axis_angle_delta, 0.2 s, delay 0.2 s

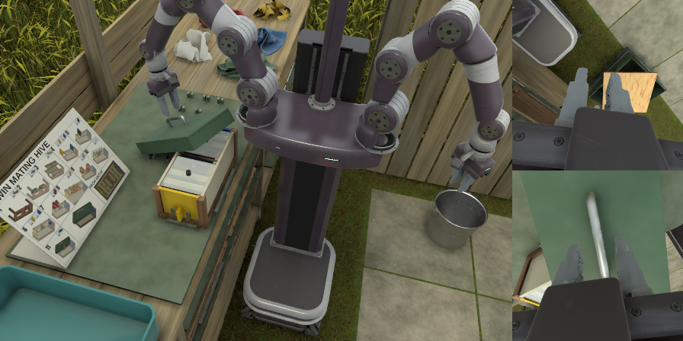R 23 -505 230, 9 21 -97, -91 42 0, 39. L 137 436 270, 0 1 -100, 78 63 0, 24. Base. Camera 1061 58 1151, -67 -16 -73, -26 96 3

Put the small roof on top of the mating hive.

right position: -0.2 -0.2 -0.3; rotation: -0.42 -0.02 0.91 0.9
left position: 0.0 0.1 0.0
base: 0.0 0.0 0.0
